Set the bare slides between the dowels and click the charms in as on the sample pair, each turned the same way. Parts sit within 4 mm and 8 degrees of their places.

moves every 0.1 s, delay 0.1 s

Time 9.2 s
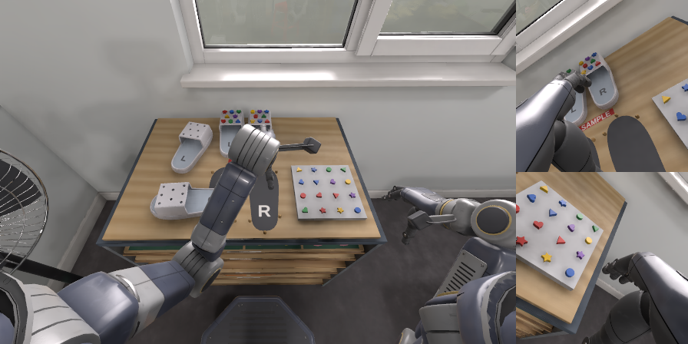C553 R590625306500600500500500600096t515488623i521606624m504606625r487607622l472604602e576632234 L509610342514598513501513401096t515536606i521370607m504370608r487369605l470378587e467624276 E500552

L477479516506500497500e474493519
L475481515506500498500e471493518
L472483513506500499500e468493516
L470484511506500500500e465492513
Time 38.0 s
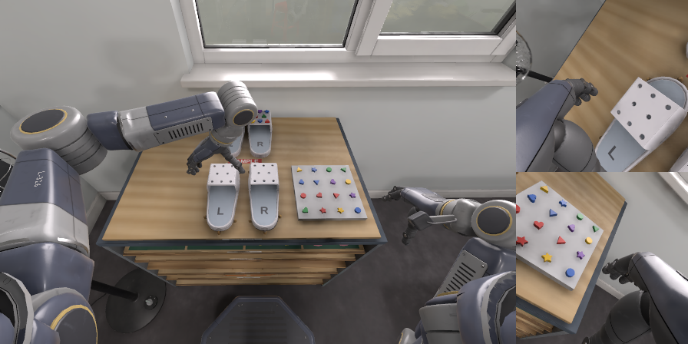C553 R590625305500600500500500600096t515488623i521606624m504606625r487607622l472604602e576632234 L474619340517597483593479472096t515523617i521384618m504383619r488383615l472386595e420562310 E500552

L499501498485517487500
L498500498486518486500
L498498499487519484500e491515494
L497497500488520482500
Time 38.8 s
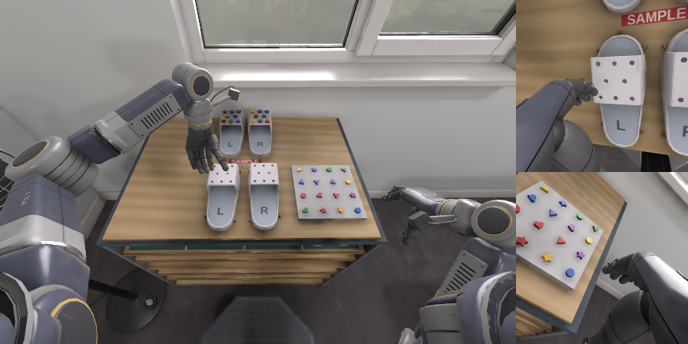C553 R590625305500600500500500600096t515488623i521606624m504606625r487607622l472604602e576632234 L472616339533569435544428446096t515523617i521384618m504383619r488383615l472386595e411574305 E500552

L488494504500521476500
L486494505502521476500
L484494505505520476500
L482495506508519475500
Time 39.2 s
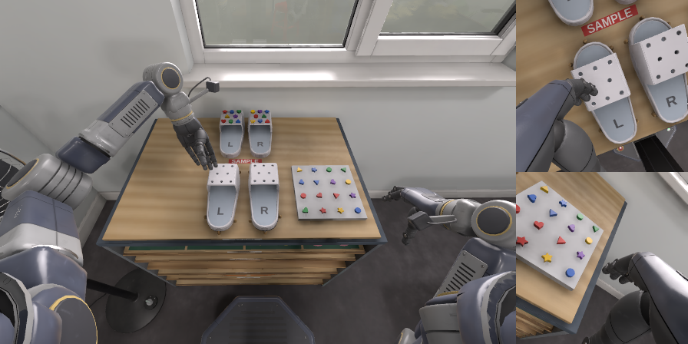C553 R590625305500600500500500600096t515488623i521606624m504606625r487607622l472604602e576632234 L467614341533557424497421439096t515523617i521384618m504383619r488383615l472386595e407580300 E500552

L480496506511518475500
L479497506513516476500
L479498506515515478500
L478500507518513479500
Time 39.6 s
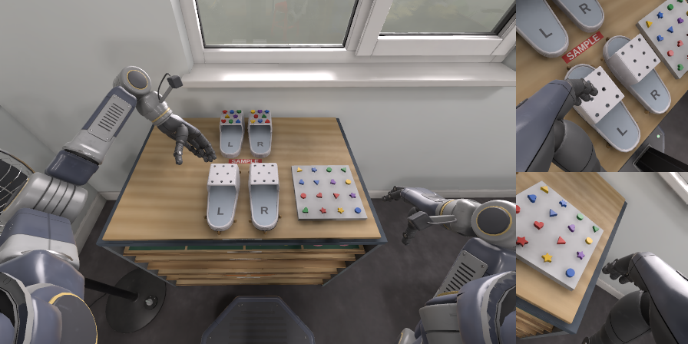C553 R590625305500600500500500600096t515488623i521606624m504606625r487607622l472604602e576632234 L458612344534557425455441434096t515523617i521384618m504383619r488383615l472386595e403587295 E500552

L477501507519511480500
L477501506520510481500
L478502506521508483500
L478503506521507485500
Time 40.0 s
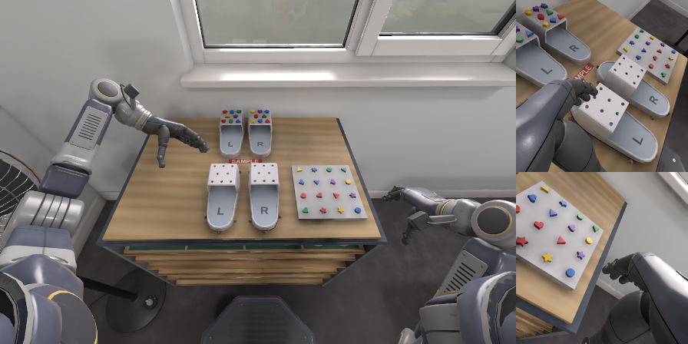C553 R590625305500600500500500600096t515488623i521606624m504606625r487607622l472604602e576632234 L448613348541566437431478431096t515523617i521384618m504383619r488383615l472386595e401593290 E500552

L478504505521505486500
L479504504521503488500
L480504504520502490500
L482503504519502491500
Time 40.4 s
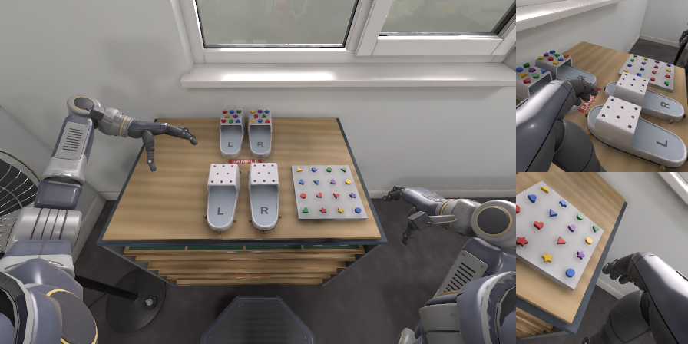C553 R590625305500600500500500600096t515488623i521606624m504606625r487607622l472604602e576632234 L439615352552574457426514435096t515523617i521384618m504383619r488383615l472386595e400598285 E500552

L483504504518501492500
L484504503516499494500
L486504502514499495500
L487503501513499496500
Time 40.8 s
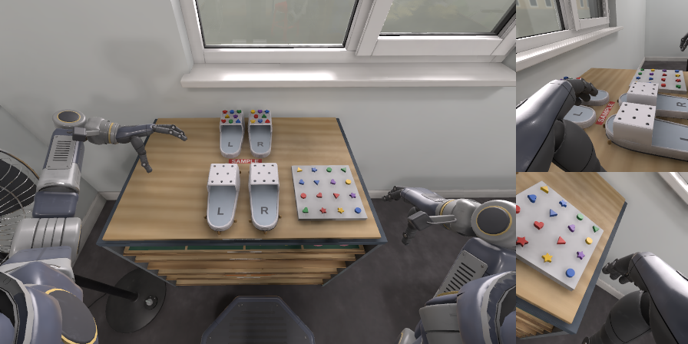C553 R590625305500600500500500600096t515488623i521606624m504606625r487607622l472604602e576632234 L432617355560576476428538442096t515523617i521384618m504383619r488383615l472386595e400601282 E500552

L489502501511499497500
L491502501509499498500
L494502501507499498500
L496501500505499499500
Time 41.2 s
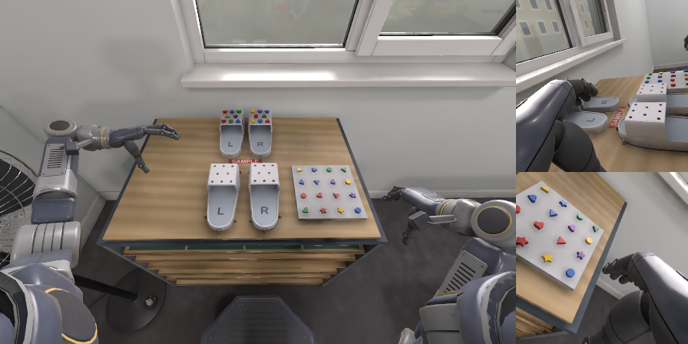C553 R590625305500600500500500600096t515488623i521606624m504606625r487607622l472604602e576632234 L428619356564576489431550448096t515523617i521384618m504383619r488383615l472386595e400603280 E500552

L497499499503499500500
L499499499
hold
hold
hold
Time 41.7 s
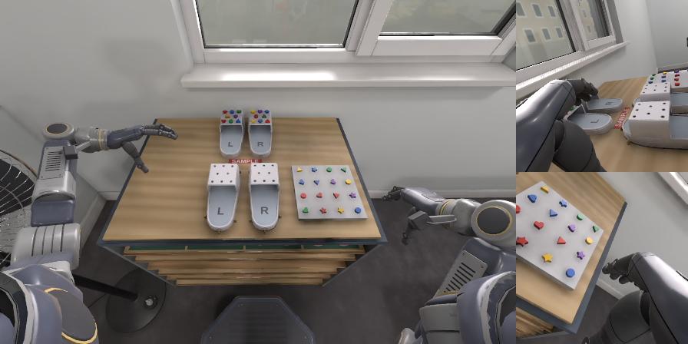C553 R590625305500600500500500600096t515488623i521606624m504606625r487607622l472604602e576632234 L427619357565576492432553449096t515523617i521384618m504383619r488383615l472386595e400604279 E500552

hold
hold
L501499499
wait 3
Rr500499500 L501499498
Ri501500500m501500500r500482501l500495503
Ri502500500r501452490l503467506
Rm502500500r502437461l507440489
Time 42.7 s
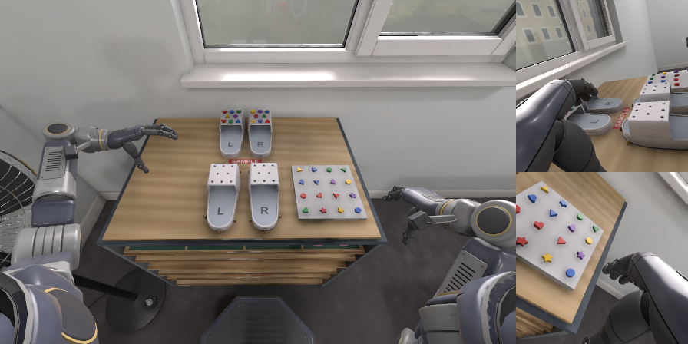C553 R590625305500600500500500600096t515488623i521606624m504606625r487603622l472604603e576632234 L427619356565576492432553449096t515523617i521384618m504383619r488383615l472386595e400604279 E500552

Ri502500500r502455449l507442460
Rr502480459l502469454
Rr501497482l501494468
Rr500499496l501500491
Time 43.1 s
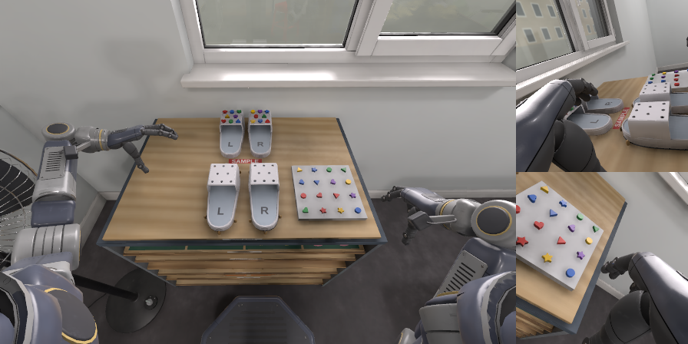C553 R590625305500600500500500600096t515488623i524605624m506606625r490541575l478538572e576632234 L427619356565576492432553449096t515523617i521384618m504383619r488383615l472386595e400604279 E500552

R499501501t500503501i500494501m500497500r500501495l501500496
R486506512500501500500t500511501i500485501m500488500
R470512525500503500500t500511501i500486501
R461516531501503500500t500513500i500489500m500488500r500500499 L500500500
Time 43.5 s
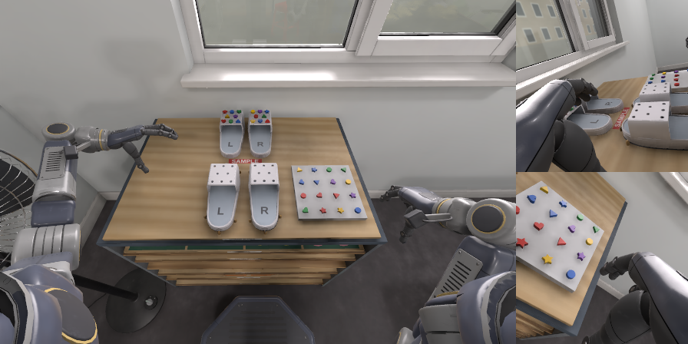C553 R588626308500600500501500600094t515491624i524598626m506602625r490540567l479539560e575633235 L427619356565576492432553449096t515523617i521384618m504383619r488383615l472386595e400604279 E500552

R460516532501503500500t500511500i500489500m500488500
R461516532501503500500t500513500i500489500m500488500
R462516532501503500500t500514500i500489500m500488500
R464515531501503500500t500512500i500488500m500488500e514496517
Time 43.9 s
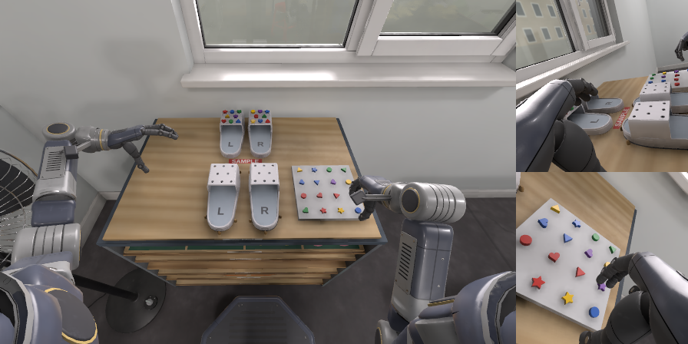C553 R571633322500600500506500600063t515507624i524583626m506586625r490540566l479539560e571634239 L427619357565576492432553449096t515523617i521384618m504383619r488383615l472386595e401604279 E500552

R466514529502503500500t500510500i500488500m500488500e516495521
R472512524t500509500i500489500m500488500e512495520
R479509518501501500500t500509500m500493500
R489504509t500508500m500495500
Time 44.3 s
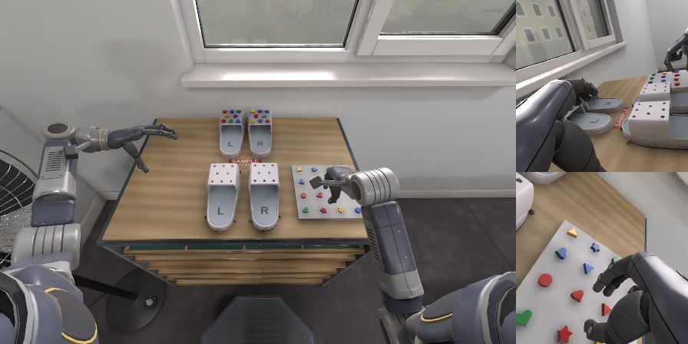C553 R556640335500600501509499600035t515520624i524569626m506572625r490540566l479539560e577632247 L427619356565576492432553449096t515523617i521384618m504383619r488383615l472386595e401604279 E500552

Rt500503500m500497500
Ri500498499
Rt501510497i499495498m500494498r500500498l500500498
Rt500502500i500501500m500499500r500500499l500500499
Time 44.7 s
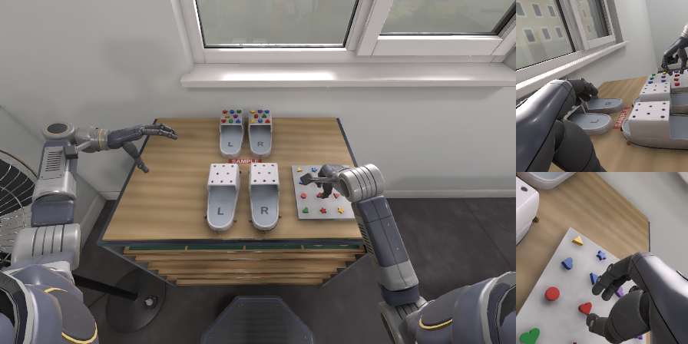C553 R553641337501600501510499600024t515527624i524565626m506566625r490540566l479539560e578631250 L427619356565576492432553449096t515523617i521384618m504383619r488383615l472386595e401604279 E500552

Ri500502500l500500501
Rr500500501l500500501
R501500498i500501500
Rt500499500
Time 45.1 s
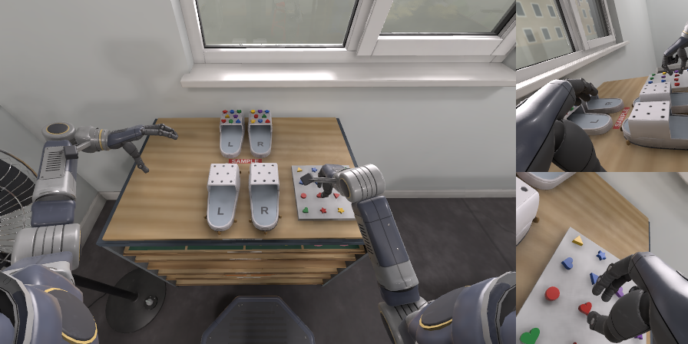C553 R553641337500600501510498600021t515529624i524565625m506565625r490540566l479539560e578631249 L427619356565576492432553449096t515523617i521384618m504383619r488383615l472386595e401604279 E500552

hold
hold
Re507497502
R501499500e519492505
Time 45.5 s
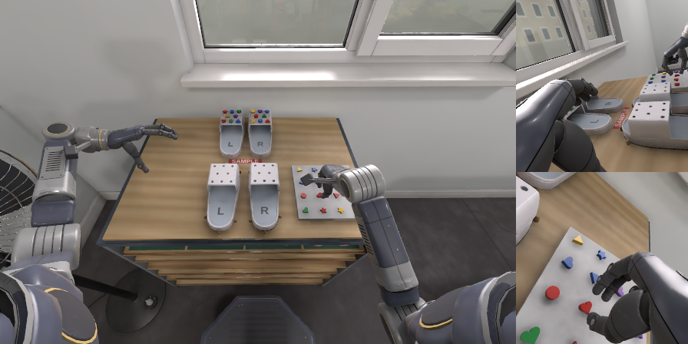C553 R553641337500600501510499600022t515528624i524566625m506565625r490540566l478539560e578632249 L427619356565576492432553449096t515523617i521384618m504383619r488383615l472386595e401604279 E500552

Re528487507
Re532484507
Re533481508
Re534478510
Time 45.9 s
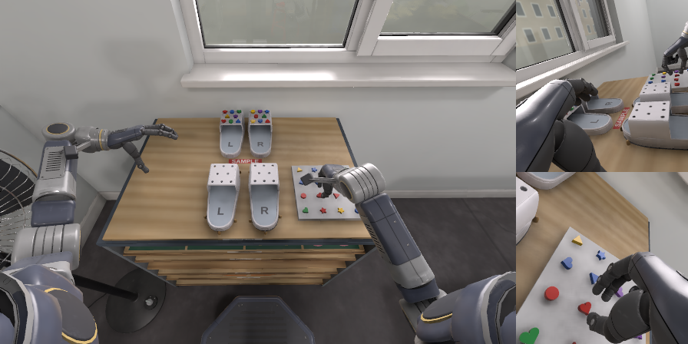C553 R553641337501600502510498600022t515528624i524566625m506565625r490540566l478539560e588627251 L427619356565576492432553449096t515523617i521384618m504383619r488383615l472386595e401604279 E500552

Re533475511
Re531472512
Re529470513
Re527468514
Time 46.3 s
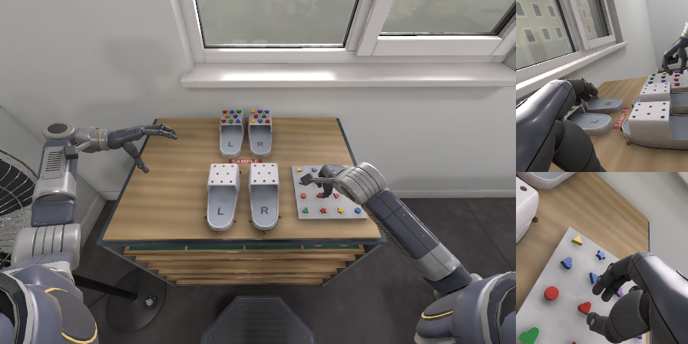C553 R553641337501600501510498600022t515528624i524566625m506565625r490540566l478539560e602616255 L427619356565576492432553449096t515523617i521384618m504383619r488383615l472386595e401604279 E500552

Re520474512
hold
hold
hold
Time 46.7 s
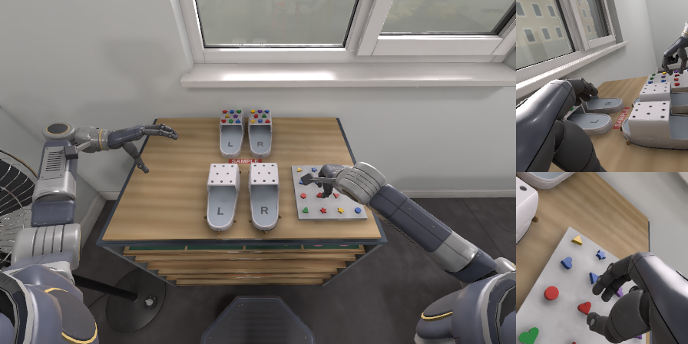C553 R553641337500600501510499600022t515528624i524566625m506565625r490540566l478539560e610606260 L427619356565576492432553449096t515523617i521384618m504383619r488383615l472386595e400604279 E500552

R501501498
R501506499
R500512499
R500513499
R500510499
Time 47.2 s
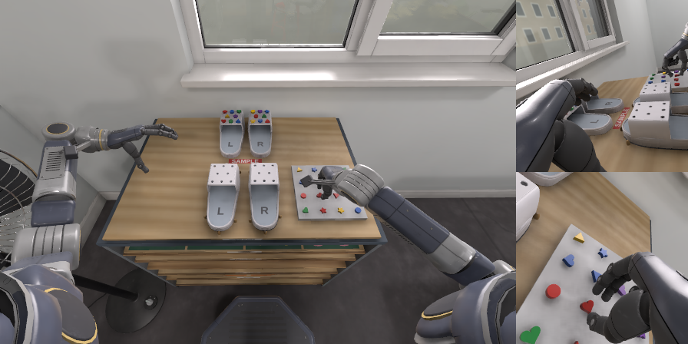C553 R553644337500600501510499600022t515528624i524566625m506565625r490540566l478539560e610607258 L427619356565576492432553449096t515523617i521384618m504383619r488383615l472386595e400604279 E500552

R500507499500501500500
R501505499e500500500
R500503499
hold
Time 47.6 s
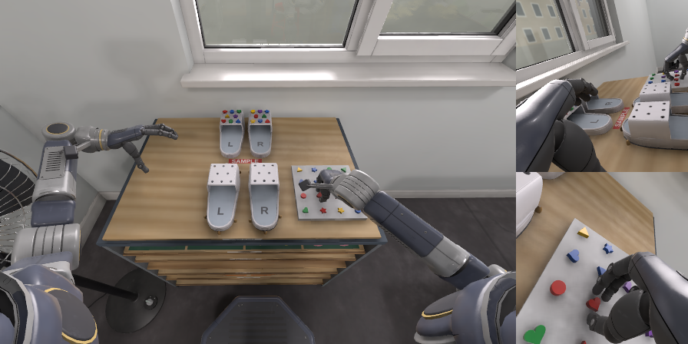C553 R553647337500600501511499599022t515528624i524566625m506565625r490540566l478539560e609608257 L427619356565576492432553449096t515523617i521384618m504383619r488383615l472386595e400604279 E500552

hold
hold
Rt500505500i500496500m500495500
hold
Rm500495500
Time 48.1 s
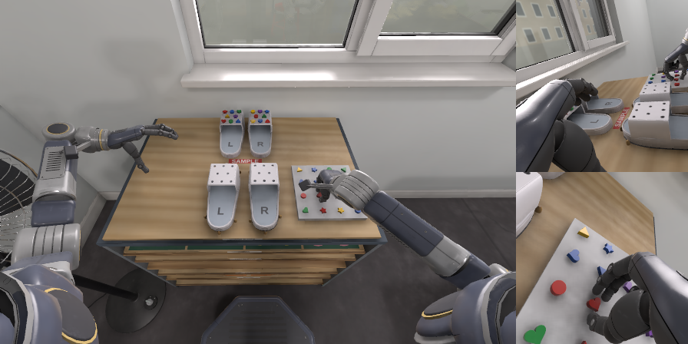C553 R553647337500600501511499599022t515528624i524565625m506564626r490540566l478539560e609608258 L427619356565576492432553449096t515523617i521384618m504383619r488383615l472386595e401604279 E500552

Rt500506500i500496501m500495500
Rt500506500m500495500
Rt500506500i500495500m500494500
Rt500507499i500498499m500500499
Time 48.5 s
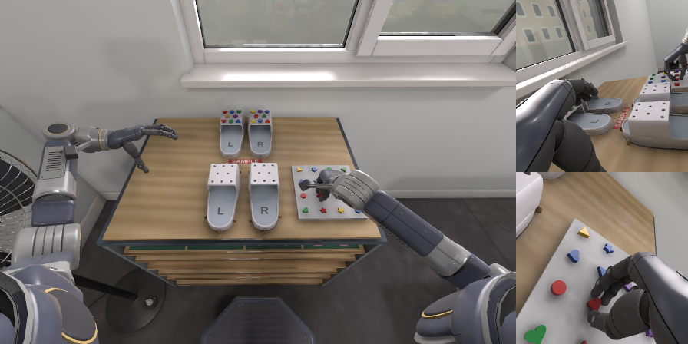C553 R553647337500600501511499599012t515532625i524561626m506558626r490540566l478539560e609608258 L427619357565576492432553449096t515523617i521384618m504383619r488383615l472386595e401604279 E500552

R501502499t500504499i500497499m500498499
Rt501506498i499496499r500500498l500500499
Rm500497499r500500497l500500498
R501500499l501500497
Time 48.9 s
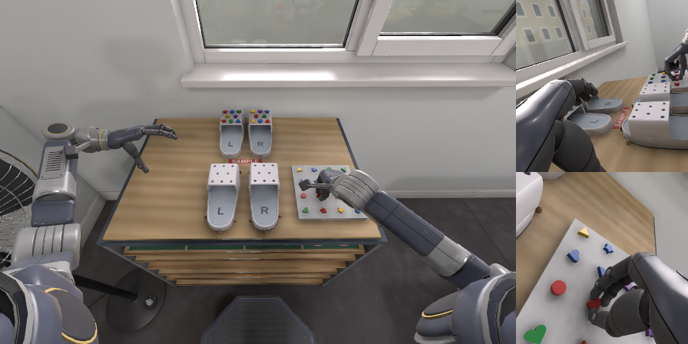C553 R553647337500600501511499599010t515534625i524559626m506557626r490540566l478539560e609608258 L427619357565576492432553449096t515523617i521384618m504383619r488383615l472386595e401604279 E500552

R501495499r500501498
R500493499
R500495499
hold
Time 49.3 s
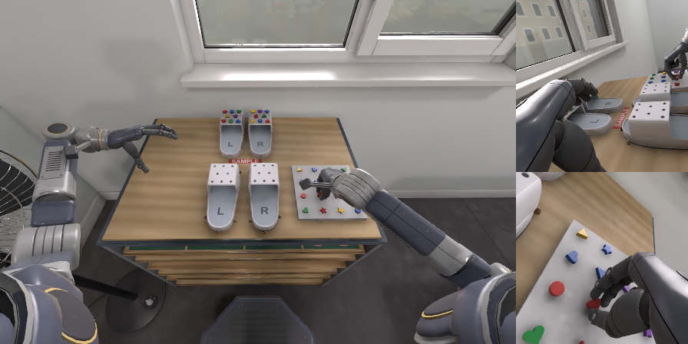C553 R553646337500600501511499599009t515534625i524559626m506556625r490541563l479539557e609608258 L427619356565576492432553449096t515523617i521384618m504383619r488383615l472386595e400604279 E500552

hold
hold
R501494499
R500488499
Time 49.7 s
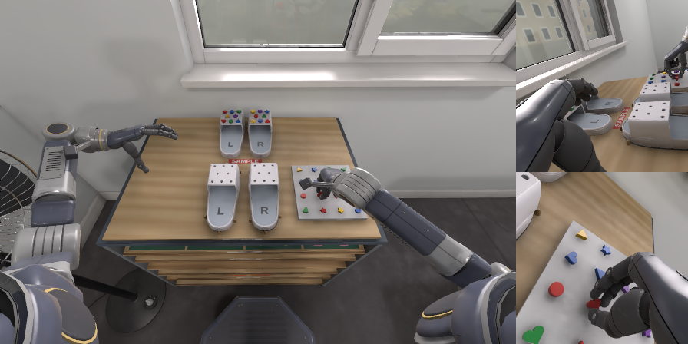C553 R553645337500600501511499599009t515534625i524559626m506556625r490541563l479539557e609608258 L427619356565576492432553449096t515523617i521384618m504383619r488383615l472386595e400604279 E500552

R500481499
R499474499e503490513
R493466500500504500500e499488525
R484462501500509500500e491489539
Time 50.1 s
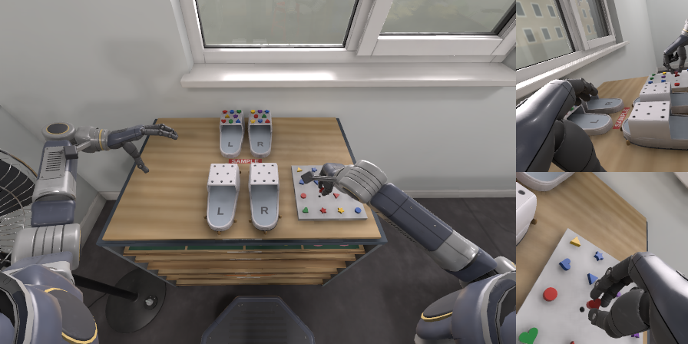C553 R553637337500600501511499599009t515534625i524559626m506556625r490541563l479539557e610605261 L427619356565576492432553449096t515523617i521384618m504383619r488383615l472386595e400604279 E500552

R469471501500511500500e478492551
R456483502500512500500e466495555
R451492503500512500500e456496553
R449497503500512500500e450497547
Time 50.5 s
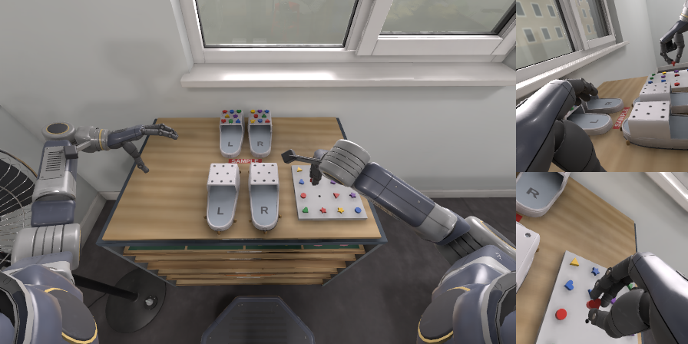C553 R541625338500600501526499597009t515534625i524559626m506556625r490541563l479539557e602601281 L427619356565576492432553449096t515523617i521384618m504383619r488383615l472386595e400604279 E500552

R449499502500512500500e446497540
R449499502500512500500e444496533
R449500502500511500500e444492528
R449500502500511500500e448477529
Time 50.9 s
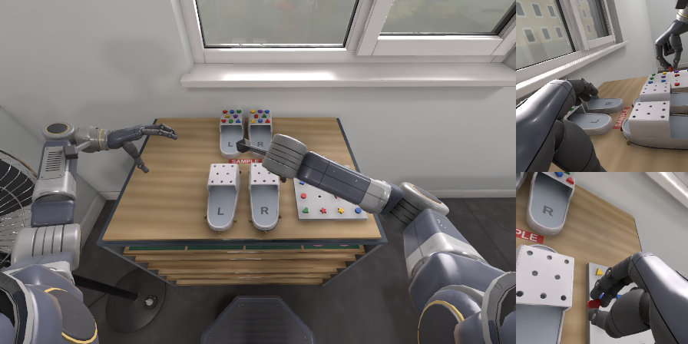C553 R519624339501600501543499590009t515534625i524559626m506556625r490541563l479539557e579600299 L427619356565576492432553449096t515523617i521384618m504383619r488383615l472386595e401604279 E500552

R449499502501512500500e450466528
R449498503501512501500e447468520
R450499503500512501500e445474511
R450499502500511501500e443480503
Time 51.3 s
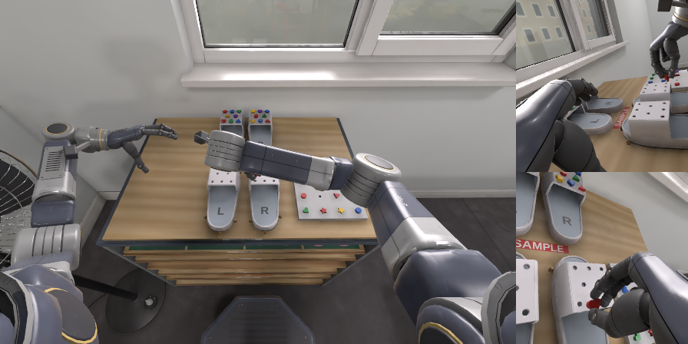C553 R496624341501600501559498581009t515534625i524559626m506556625r490541563l479539557e556588310 L427619356565576492432553449096t515523617i521384618m504383619r488383615l472386595e401604279 E500552

R451499502500509500500
R454500502500508500500
R463502502
R473503501501501501500
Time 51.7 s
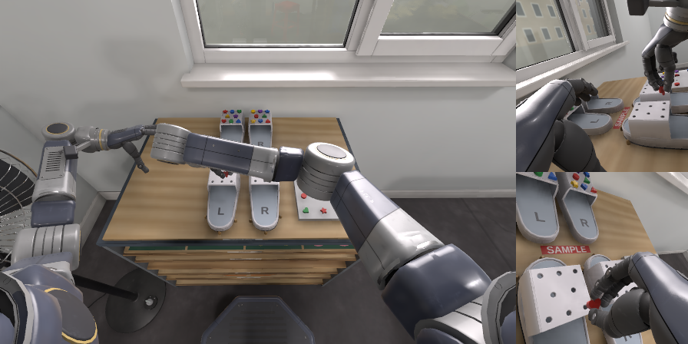C553 R475624342502600500570499571009t515534625i524559626m506556625r490541563l479539557e531581309 L427619356565576492432553449096t515523617i521384618m504383619r488383615l472386595e401604279 E500552

R484506501
R492507500
R497505499t499505499m500499500r500500499l500501499
hold
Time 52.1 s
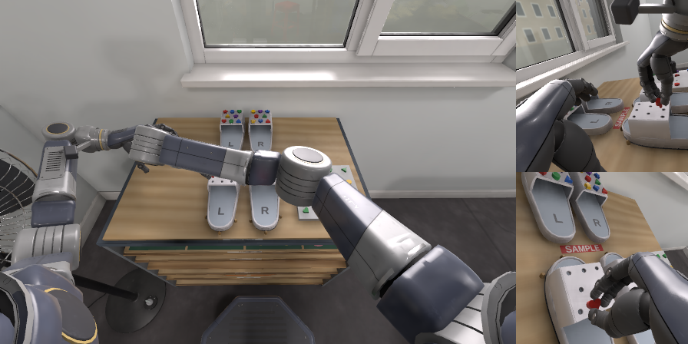C553 R466627343501600501571499570009t515534625i524559626m506556625r490541563l479539557e522581305 L427619356565576492432553449096t515523617i521384618m504383619r488383615l472386595e401604279 E500552

R501500499
hold
R501501499500501500500
R500505498500505500500t502505499
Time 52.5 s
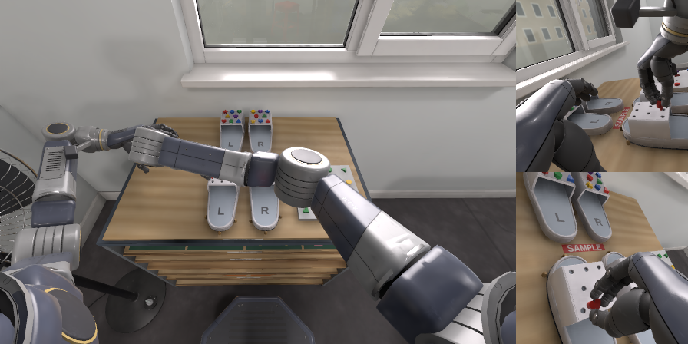C553 R466627343501600501571499571009t513534625i524559626m506557626r490541562l479540556e522581305 L427619356565576492432553449096t515523617i521384618m504383619r488383615l472386595e401604279 E500552

R499510498500509500500
R499510498
R500508499500502500500
R502506499
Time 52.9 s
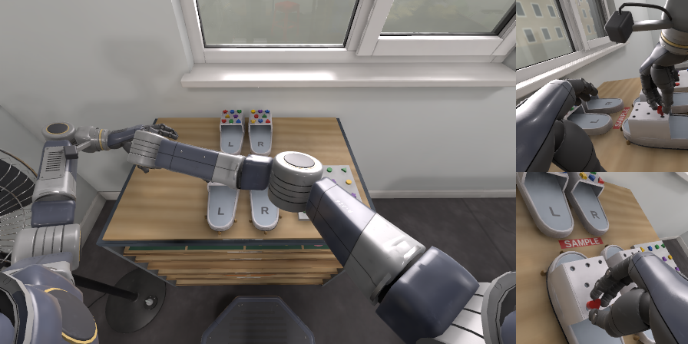C553 R465631343501600501577499564009t514534625i524559626m506557626r490541562l479540556e519582303 L427619356565576492432553449096t515523617i521384618m504383619r488383615l472386595e401604279 E500552

R502505499
hold
R501501499
hold
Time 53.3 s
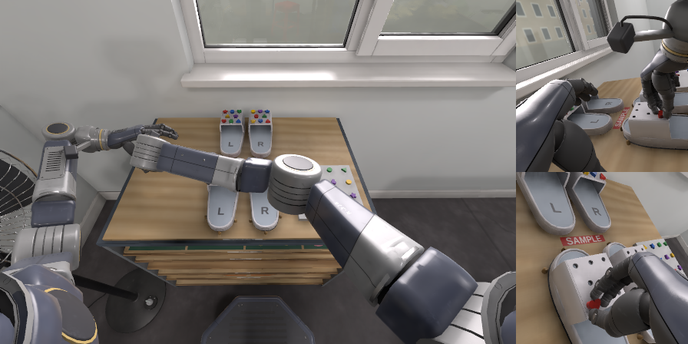C553 R465633343501600500577499564009t514534625i524559626m506557626r490541562l479540556e519583303 L427619356565576492432553449096t515523617i521384618m504383619r488383615l472386595e401604279 E500552

hold
Rt501504499i500497499
Rt500501500i500499500m500499500
Rt500499500i500501500m500501500
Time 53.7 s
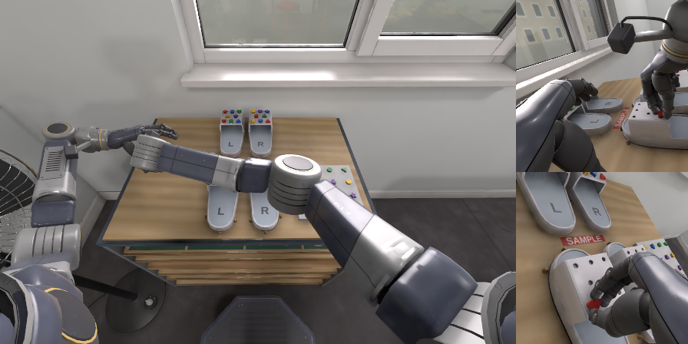C553 R465634343501600501577499564009t514534625i524559626m506557626r490541562l479540556e519583303 L427619356565576492432553449096t515523617i521384618m504383619r488383615l472386595e401604279 E500552

Rt500498500i499502500m500502500
Rt500496500i499504500m500504500
Rt500495500i500505500m500505500
Rt500497500m500506500r500500502l500500502
